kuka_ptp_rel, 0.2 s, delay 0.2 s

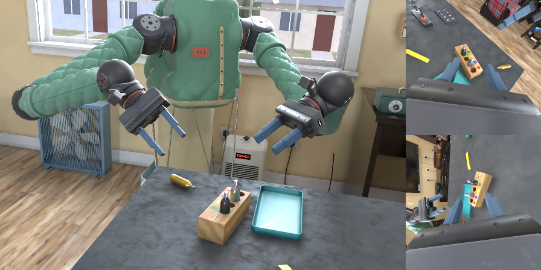R joints 48 57 -34 103 -106 56 52, 894 -380 175, 68 46 -56, -7 -73 -68, 52. L joints 62 4 -36 70 78 -76 139, 964 -168 181, 10 -84 -54, -99 -11 0, 60. Torso joints 561. Camera 1715 -620 516, -87 34 -35, 34 94 5

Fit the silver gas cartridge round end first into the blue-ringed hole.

; hold
